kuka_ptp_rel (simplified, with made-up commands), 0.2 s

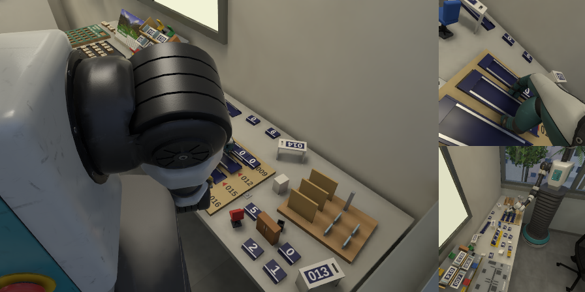R joints 20 0 55 -39 -65 76, 503 -324 29, -4 -3 -100, 45 -89 1, 44, tips 16 18 124, 23 78 125, 6 77 125, -10 42 56, -22 42 51. Torso joints 458. Base. Camera -231 -182 754, 72 -14 -68, -20 -98 -1

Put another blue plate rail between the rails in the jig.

PTP_REL {A1 0.75, A2 0.02, A3 -1.46, A4 -0.19, A5 0.57, A6 0.49}
GRIP(29.6)
